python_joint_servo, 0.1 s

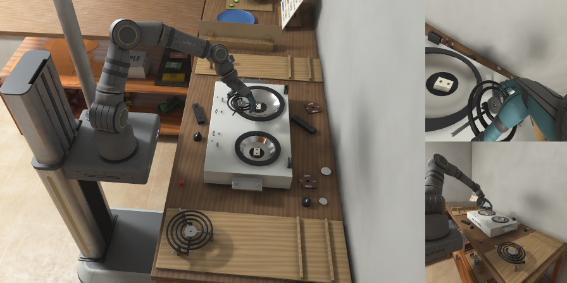R joints -80 32 -56 102 -7 41 69, 487 196 153, -1 3 -100, 86 -51 -2, 81, tips 14 -18 99, 18 95 101, 3 83 104. Torso joints 568. Base. Camera 481 -883 1140, -6 67 -74, 100 9 0
arm.servo_j([-1.397, 0.561, -0.975, 1.775, -0.129, 0.711, 1.202])
arm.gripper.move(0.081)
arm.move_thumb(0.014, -0.018, 0.099)
arm.move_index(0.018, 0.095, 0.101)
arm.move_middle(0.003, 0.083, 0.104)
torso.move(0.568)
base.move(0.000, 0.000, 0.000)

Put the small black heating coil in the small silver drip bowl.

arm.servo_j([-1.397, 0.561, -0.975, 1.773, -0.130, 0.714, 1.202])
arm.gripper.move(0.080)
arm.move_thumb(0.013, -0.013, 0.100)
arm.move_index(0.017, 0.087, 0.104)
arm.move_middle(0.004, 0.079, 0.105)
base.move(0.000, -0.027, 0.000)
